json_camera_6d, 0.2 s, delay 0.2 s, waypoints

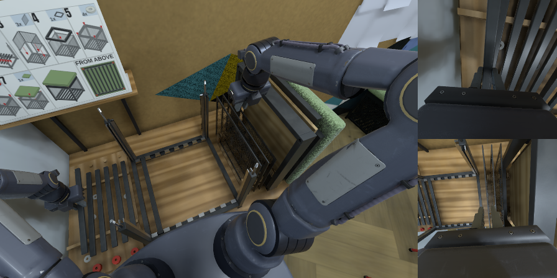R 109 -111 647, -8 36 93, 93 -32 20, 16. L -526 271 780, 0 57 82, 90 -35 25, 20. Base. Camera 881, 0 -58 -82
{"right": {"position": [0.109, -0.111, 0.647], "rotation": [-0.370, -0.877, 0.306, 0.926, -0.319, 0.204], "gripper": 0.016}, "left": {"position": [-0.526, 0.271, 0.780], "rotation": [-0.426, -0.743, 0.516, 0.905, -0.347, 0.248], "gripper": 0.020}, "base": [0.000, 0.000, 0.000]}

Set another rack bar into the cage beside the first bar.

{"right": {"position": [0.109, -0.111, 0.648], "rotation": [-0.370, -0.875, 0.312, 0.926, -0.317, 0.207], "gripper": 0.016}, "left": {"position": [-0.432, 0.235, 0.791], "rotation": [-0.607, -0.650, 0.457, 0.794, -0.499, 0.347], "gripper": 0.009}, "base": [0.000, 0.000, 0.000]}
